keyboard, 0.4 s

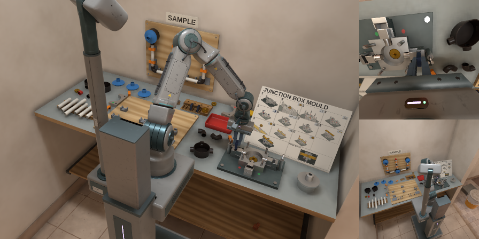R 305 920 1115, 0 100 -1, -91 0 42, 11. Base. Camera 1868, 2 58 81, 100 -4 0

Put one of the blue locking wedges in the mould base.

> f10 s1 x11
